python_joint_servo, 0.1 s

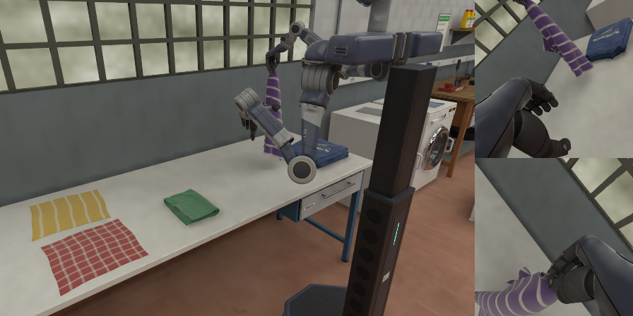R joints 21 86 -47 62 57 -87 7, 658 -133 1361, 0 0 -100, 93 37 0, 0, tips 15 48 121, 17 59 126, 3 55 124, -13 51 122, -28 54 109. L joints 107 26 -72 123 75 -94 -44, 356 254 1182, 18 -18 -97, -69 68 -26, 52, tips 15 -13 125, 21 -80 125, 4 -81 125, -12 -81 122, -27 -83 109. Torso joints 809. Base. Camera -591 1082 1611, 72 -57 -40, -62 -79 0
right.servo_j([0.360, 1.498, -0.828, 1.075, 0.990, -1.524, 0.129])
right.gripper.move(0.000)
right.move_thumb(0.015, 0.048, 0.121)
right.move_index(0.017, 0.059, 0.126)
right.move_middle(0.003, 0.055, 0.124)
right.move_ring(-0.013, 0.051, 0.122)
right.move_little(-0.028, 0.054, 0.109)
left.servo_j([1.862, 0.450, -1.249, 2.152, 1.315, -1.644, -0.774])
left.gripper.move(0.052)
left.move_thumb(0.015, -0.013, 0.125)
left.move_index(0.021, -0.080, 0.125)
left.move_middle(0.004, -0.081, 0.125)
left.move_ring(-0.012, -0.081, 0.122)
left.move_little(-0.027, -0.083, 0.109)
torso.move(0.809)
base.move(0.000, 0.000, 0.000)

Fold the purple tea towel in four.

right.move_thumb(0.019, 0.071, 0.108)
right.move_index(0.020, 0.038, 0.117)
right.move_middle(0.004, 0.049, 0.121)
left.move_middle(0.004, -0.080, 0.125)
left.move_ring(-0.013, -0.082, 0.122)
left.move_little(-0.027, -0.084, 0.109)
